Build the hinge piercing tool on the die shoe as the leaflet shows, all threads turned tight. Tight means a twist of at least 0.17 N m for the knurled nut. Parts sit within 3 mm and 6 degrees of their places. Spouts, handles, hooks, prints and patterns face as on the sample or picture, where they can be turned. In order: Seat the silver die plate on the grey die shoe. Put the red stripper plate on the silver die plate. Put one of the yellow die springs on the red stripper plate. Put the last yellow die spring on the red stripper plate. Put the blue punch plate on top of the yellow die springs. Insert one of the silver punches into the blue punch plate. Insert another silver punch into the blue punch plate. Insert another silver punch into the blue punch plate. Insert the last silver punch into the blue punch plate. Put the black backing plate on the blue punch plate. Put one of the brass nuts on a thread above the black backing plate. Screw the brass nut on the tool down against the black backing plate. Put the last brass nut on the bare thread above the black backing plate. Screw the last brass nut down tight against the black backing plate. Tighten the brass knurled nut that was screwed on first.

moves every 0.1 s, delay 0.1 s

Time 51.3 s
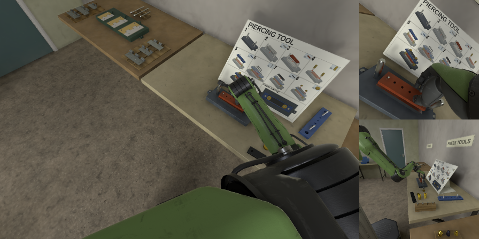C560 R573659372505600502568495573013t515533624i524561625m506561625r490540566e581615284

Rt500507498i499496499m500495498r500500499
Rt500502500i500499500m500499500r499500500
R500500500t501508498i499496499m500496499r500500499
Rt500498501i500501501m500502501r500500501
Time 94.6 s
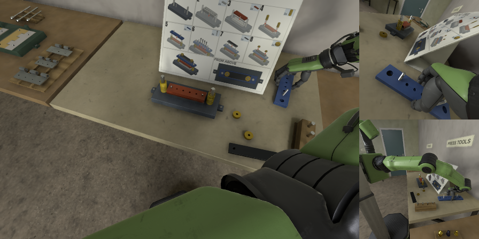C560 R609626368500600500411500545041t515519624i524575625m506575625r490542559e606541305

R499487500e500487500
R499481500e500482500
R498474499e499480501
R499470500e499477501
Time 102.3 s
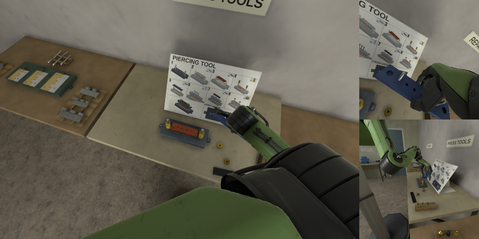C560 R560650333500600500568500574041t516518624i524575625m507575625r490543556e593612260

hold
hold
hold
B500500503
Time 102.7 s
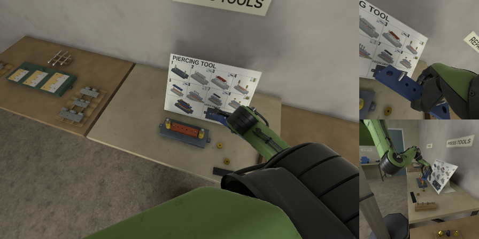C560 R560650333500600500568500574041t515518624i524575625m507575625r490543556e594612260

B501500514
B503500530
R497497501 B505500547
B506500559
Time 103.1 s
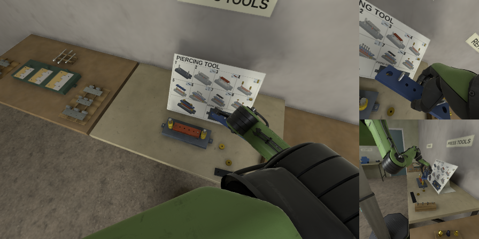C559 R560650333500600500568500574041t515518624i524575625m507575625r490543556e593612260

B507500568
B507500572
B507500571
B507500567
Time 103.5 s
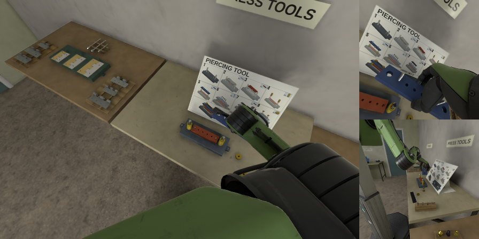C560 R560650333500600500568500574041t515518624i524575625m507575625r490543556e593613260

B506500558
B505500545
B503500528
B502500512
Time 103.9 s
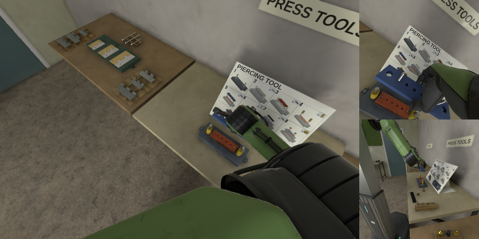C560 R560650333500600500568500574041t515518624i524575625m507575625r490543556e594613259

R500497497
hold
hold
hold
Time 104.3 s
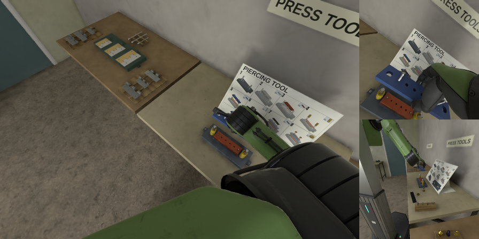C560 R560650333500600500568500574041t515518624i524575625m507575625r490543556e593613260

hold
R499499499
R500505499e500508501
R500513499e500516501
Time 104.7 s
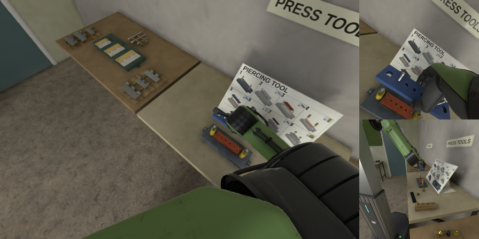C560 R560650333500600500568500574041t515518624i524575625m507575625r490543556e594613260

R499520499e499521500
R498522499e499522499
R498522499e499523500
R498520499e499523501
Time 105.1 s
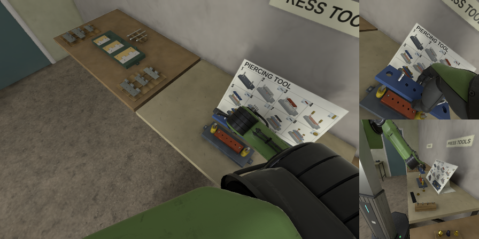C560 R560652333500600500568500574041t515518624i524575625m507575625r490543556e594614259

R498519499e499523501
R498519499e499523501
R498518499e499523501
R498514499e500522502
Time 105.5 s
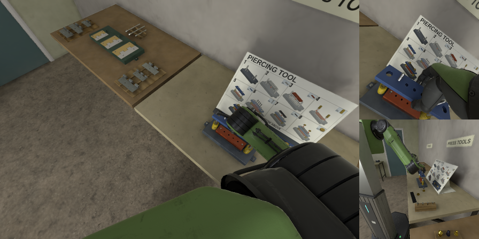C560 R560652333500600500568500574041t515518624i524575625m507575625r490543556e594612259

R498507499e500515503
Rt505541485e499507501
hold
hold
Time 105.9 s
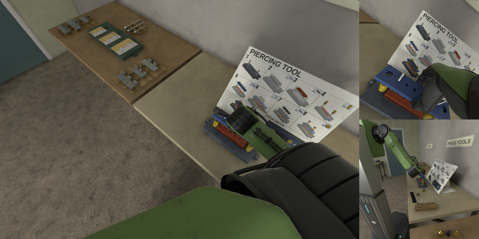C560 R560650333500600500568500574041t515518624i524575625m507575625r490543556e593612260

hold
hold
R499501499e500504501
R499508499e500511501
R499515499e500518501
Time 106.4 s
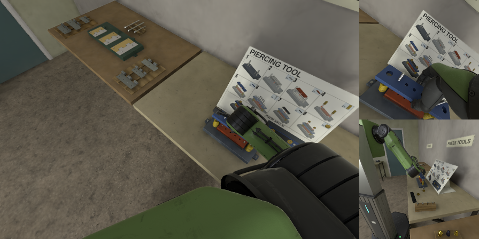C560 R560650333500600500568500574041t516518624i524575625m507575625r490543556e594612260

R499519499e499521501
R498517499e499521501
R498510499e499517502
Re499509501
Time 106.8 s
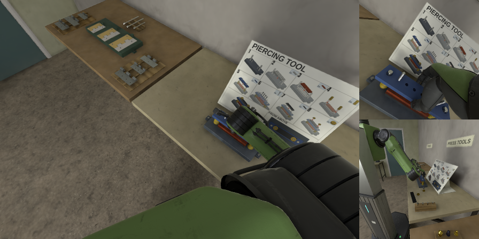C560 R560651333500600500568500574041t516518624i524575625m507575625r490543556e594612259

hold
hold
hold
R499501499t503534490i498482496m499484495
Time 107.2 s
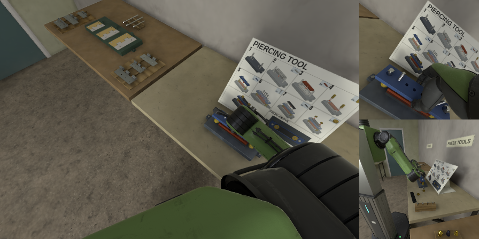C560 R560650333500600500568500574041t516518624i524575625m507575625r490543556e593612260

Rt501514498i499493499m500494499
R499500499t500499500i500501500m500501500
Rt500498500i500501500m500501500
Rt500497500i500502500m500502500
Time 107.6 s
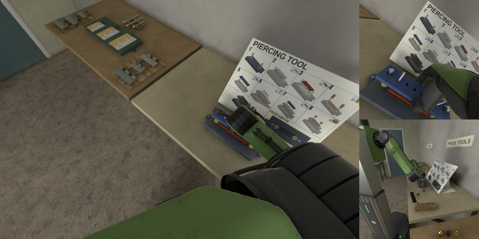C560 R560650333500600500568500574045t515517624i524577626m507577626r490543556e594612260

Rt500496500i500503500m500503500
Rt500490500i500510500m500510500r500498504
Rt500493500r500499505
Rt500496500i500504500m500504500r500499505
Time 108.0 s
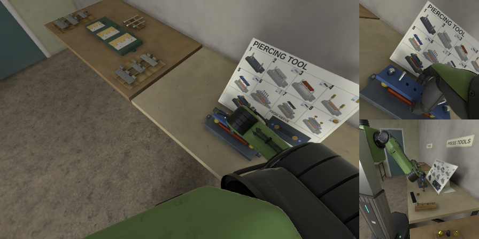C560 R560650333500600500568500574062t515509624i524586626m507586626r490542559e594612260

Ri500498500m500499500r500499505
Rt500501500r500499505
Rr500499504
hold
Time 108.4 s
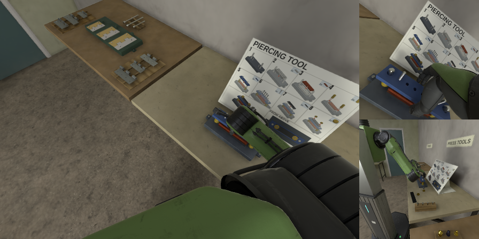C560 R560650333500600500568500574061t515509624i524584626m507585626r490541565e594612260

hold
hold
hold
R500500501
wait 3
R500498500
R500491500e500493501
R500483500e500484500
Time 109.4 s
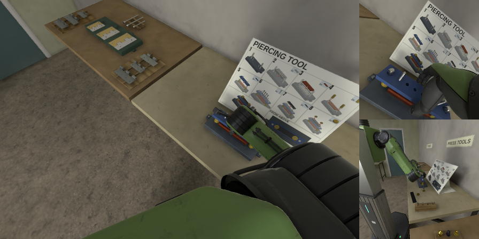C560 R560650333500600500568500574060t515509624i524584626m506585626r490541566e593612260

R500479500e500479500
R500481500e500480500
R500487500e500487500
hold
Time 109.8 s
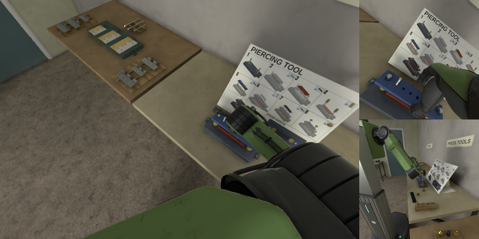C560 R560650333500600500568500574060t515509624i524584626m506585626r490541566e594613260

hold
hold
hold
R500493500501500499500t500502500i500498500m500497500
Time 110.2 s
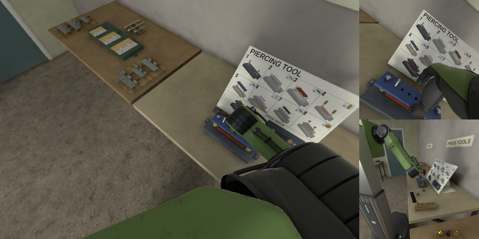C560 R560650333500600500568500574060t515509624i524584626m506585626r490541566e593613260

R500487500502501499500t500511500i500490500m500489500
R501489501t500512500i500489500m500487500
R502495502500502499500t500511500i500488500m500487500
R502498502500501499500t500510500i500494500m500493500
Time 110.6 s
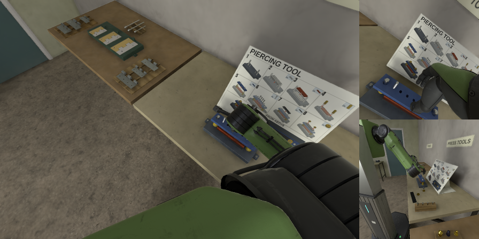C560 R560647333501600502568498573044t515517625i524576626m506576626r490541566e594612262

Rt500508500i500493500m500494500
Rt500503500
Rt500503499i500496499m500496499
Rt500501500m500499500
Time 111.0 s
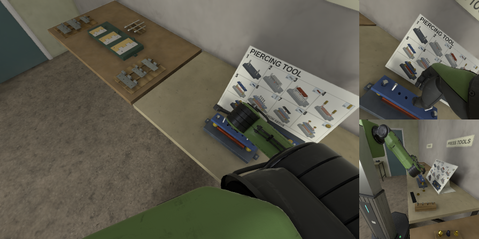C560 R561646334502600502569497572025t515527625i524567626m506567626r490541566e594612262

B507500497
B520500492
B535500485
B547499480
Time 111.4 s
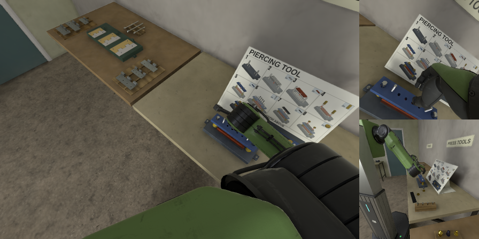C559 R561646334502600502569497572023t515528625i524565625m506566626r490541566e594612264

R499501504 B556499475
B561499474
B562499474
B558499474
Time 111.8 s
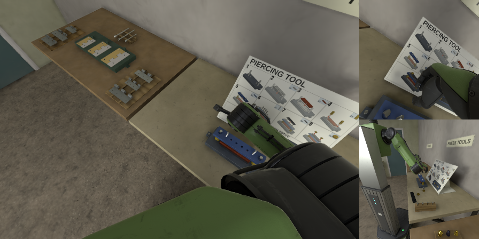C560 R561646334502600502569497572023t515528625i524565625m506566626r490541566e595611262

B551499477
R500500499 B542499481
B529499487
B514500494
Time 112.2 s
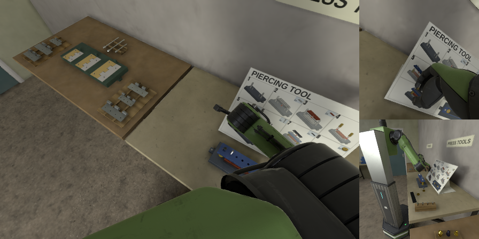C560 R561646333502600501569497572023t515528625i524565625m506566626r490541566e595611261

B503500497
B499500491
B499500481
B500500471
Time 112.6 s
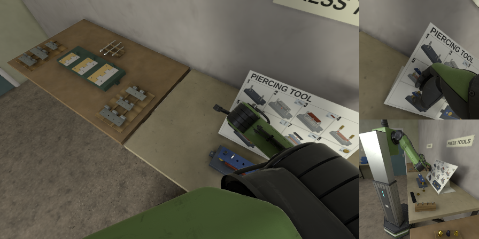C559 R561646334502600502569497572023t515528625i524565625m506566626r490541566e594612262

B500500463
R500500500 B500500455
B500500447
R501499498500501500500 B499500440
